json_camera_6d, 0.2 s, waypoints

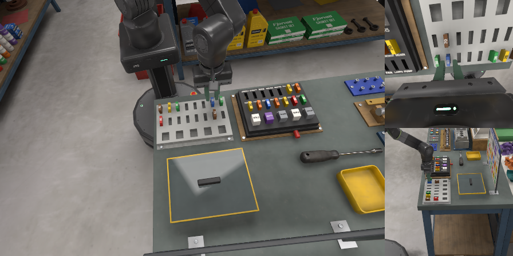R 65 -106 680, 8 51 86, -99 12 3, 19. Base. Camera 588, -9 -51 -86
{"arm": {"position": [0.065, -0.106, 0.680], "rotation": [0.090, 0.853, -0.514, -0.992, 0.120, 0.026], "gripper": 0.019}, "base": [0.000, 0.000, 0.000]}

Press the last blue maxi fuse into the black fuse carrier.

{"arm": {"position": [0.067, -0.097, 0.692], "rotation": [0.094, 0.853, -0.514, -0.992, 0.125, 0.026], "gripper": 0.019}, "base": [0.001, 0.001, 0.000]}
